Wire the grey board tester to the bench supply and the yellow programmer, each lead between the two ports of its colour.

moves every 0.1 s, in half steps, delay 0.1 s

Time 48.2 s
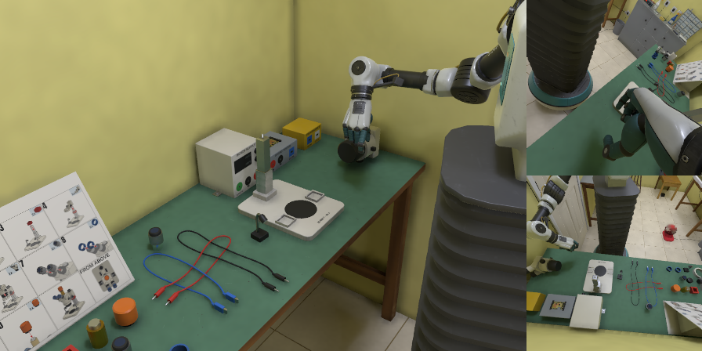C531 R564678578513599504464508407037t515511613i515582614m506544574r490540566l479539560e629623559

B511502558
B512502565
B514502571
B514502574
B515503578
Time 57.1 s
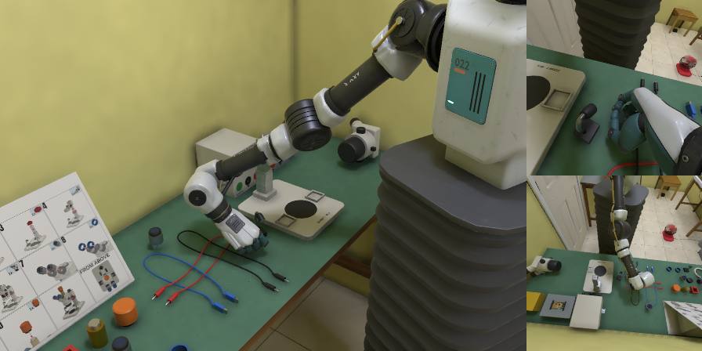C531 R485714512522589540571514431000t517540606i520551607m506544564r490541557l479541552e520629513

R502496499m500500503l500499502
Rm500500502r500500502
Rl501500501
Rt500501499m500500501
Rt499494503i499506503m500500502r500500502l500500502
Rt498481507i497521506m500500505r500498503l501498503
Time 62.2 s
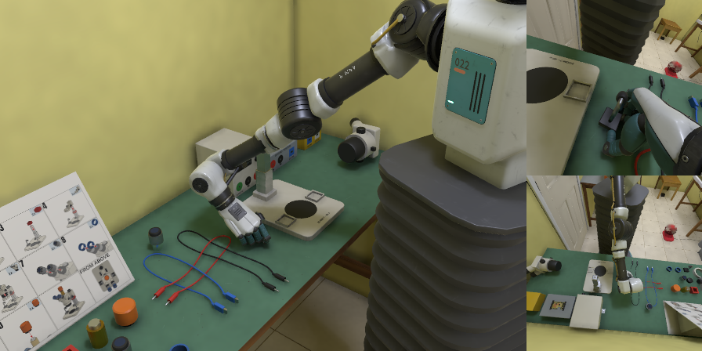C531 R485717524522593529567507426024t516520607i516573608m506544574r490540566l479539560e514622516

Rt500498500i501495500
Ri501495500
Ri501495500
Rt500501500i500499500
Rt500505499i500497498m500500499r500500499l500500499
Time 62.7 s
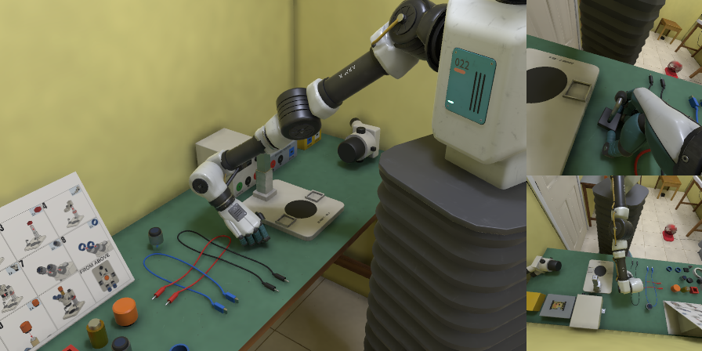C531 R485717523522593529567507426022t516518607i518567608m506544574r490540566l479539560e514622516

Rt501509498i501494497m500500497r500500497l500500497
Rt501510497i501491496
Rm500500497r500500497l501500497
Rt500509498i502489496m500500497r500500497
Rm500500497r500500497l501501498
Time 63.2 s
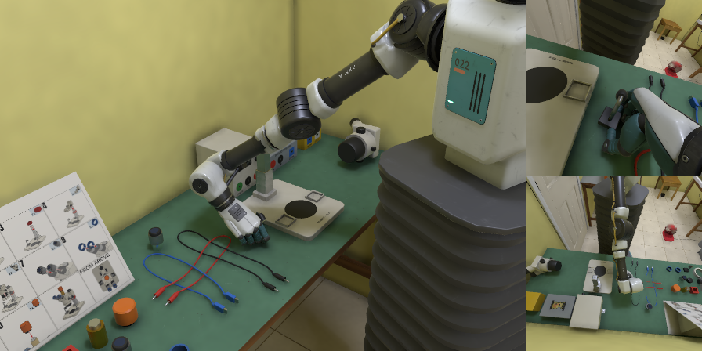C531 R485716523522593529567507426019t517522607i517568608m506544571r490540562l479539556e514622516

Rm500500497r500500497l500500498
R504496495
R502496489500498500500t500508497m500500497r500501497l500500498
R502496482500496500500
R502496474500494500500m500500497l500501498
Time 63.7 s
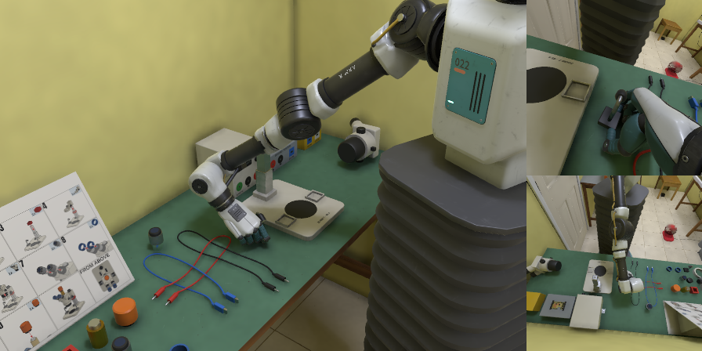C531 R485716523522593529568507427019t517522607i517568608m506544566r491540558l479540553e514622516

R503496473500494500500
R504496470500492500500m500501498r499501499l500501499
R503494473500492500500
R500494473501494502500
R500496476501494502500r500502499l500501499
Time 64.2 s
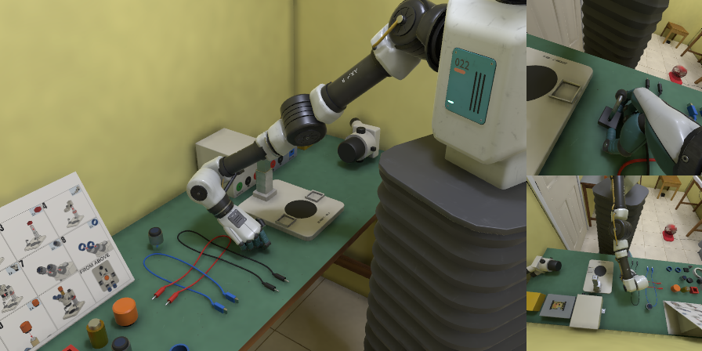C531 R485716516520593531572507431019t517522607i517569609m506545563r490541557l478541551e517626514

R501496477500494500500
R503496483
R501496492
hold
hold
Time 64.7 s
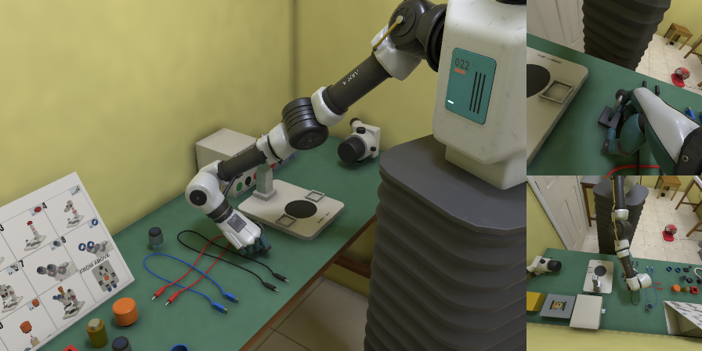C531 R485716512519593531574507433019t517522607i517569609m506545563r490543556l478542551e518627513

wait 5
Rt500504499i501494498
Rt501500500i500499500
Rt500498500i500502500
Rt499495500i499504500
Rt498490503i499511500m500499503r500499502l500499501
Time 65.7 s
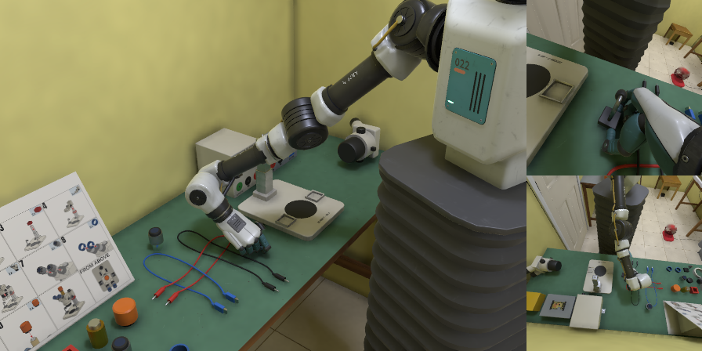C531 R485716513519593531574507433023t517520607i517571609m506545563r490543556l478542551e518627513

Ri499510500m500500506r500497503l501498505
Rt499498500i499505500m500500506r500499505l500499504
Rt500502498i499501500m500500506r500499503l501498504
Ri499500499m500499505r500500502l501499504
Rr500500502l501499504
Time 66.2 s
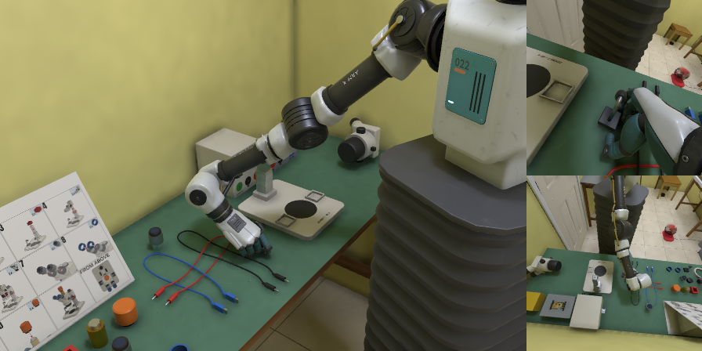C531 R485716513519593531574507433032t516514608i516579608m506544572r490541561l479539556e518627513

R500494497m500500502r500500502
R496488491r500500502
R489478481m500500501r500500502
R481466469r500500502
R479464466r500500502
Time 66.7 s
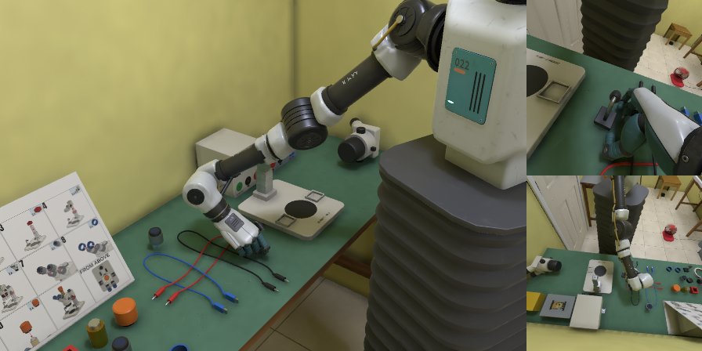C531 R482713509519593531574507433032t516515608i516579608m506543574r490541564l479539559e517627512

R482470474
R490480482
hold
hold
R503496500
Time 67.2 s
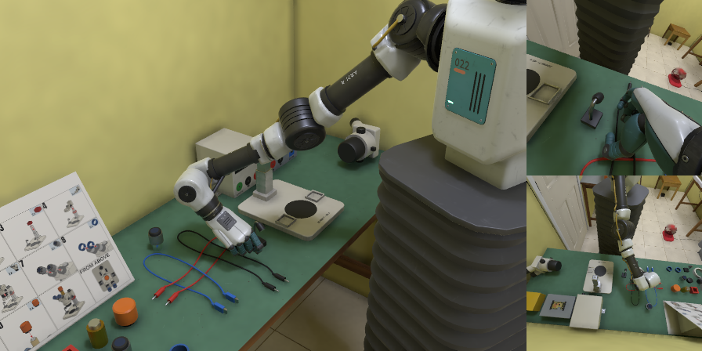C531 R479709506519593531574507433032t516515608i516579608m506543574r490541566l479539559e516626511

hold
R502494499t499497504i499505508
R500484497500500503500t499494510i499505511
R498470494499500506500i500505509
R495448489496500512500
R495426482494500516500t500498502
R498408480495500521500
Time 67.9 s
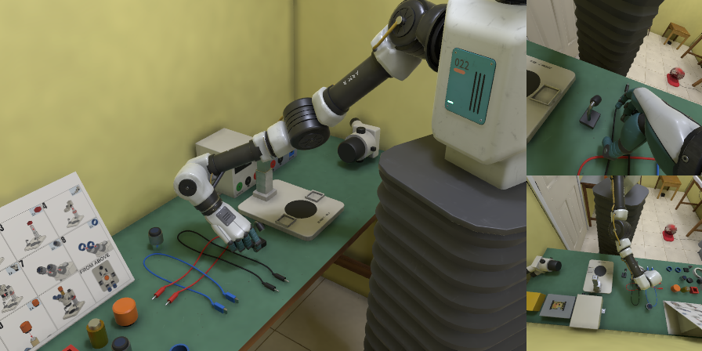C531 R478704504515594530574509433041t515509618i515586619m506543574r490541566l479539559e520628515

R504398475496500522500t500499500
R510400476498498521500
R513408476498498518500
R512430482498498514500
R509454489499498508500
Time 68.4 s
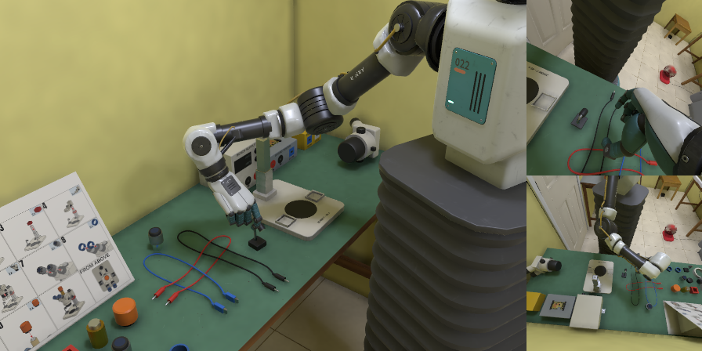C531 R478681499497596527572521434042t515508618i515586619m506543574r490541566l479539559e528626530

R505476494
hold
hold
hold
hold
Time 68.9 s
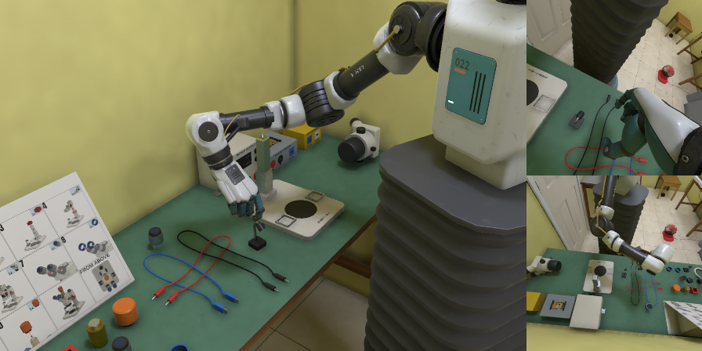C531 R479675497494596526572523434042t515507618i515586619m506543574r490541566l479539559e529624534

hold
hold
R499498498
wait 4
R502498496498500501500
R500500493497498502500
R498504490495494506500
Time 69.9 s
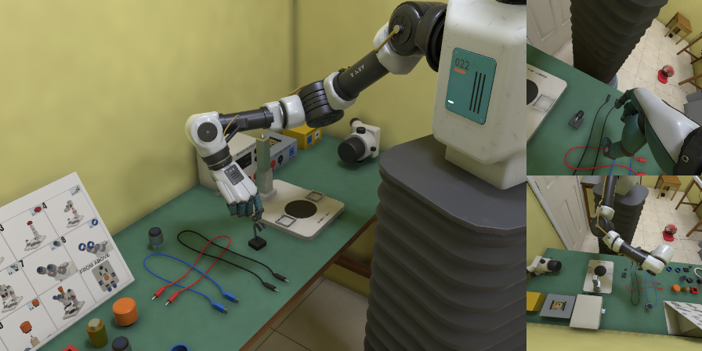C531 R479675497493596526572523434042t515507618i515586619m506543574r490541566l479539559e529624533

R497508485491492509500
R495510482488490511500
R494512477485488513500
R490514472484486516500
R490518468481484518500
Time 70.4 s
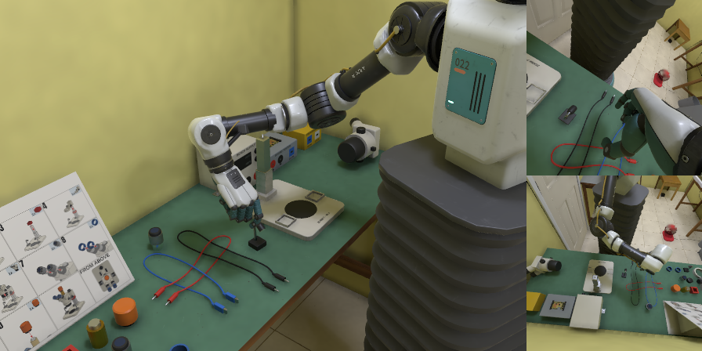C531 R477679493483597515575523438042t515507618i515586619m506543574r490541566l479539559e531625534

R487516465479482522500
R487516460477482526500
R484514457475480527500
R482514454475480530500
R481510452474478536500
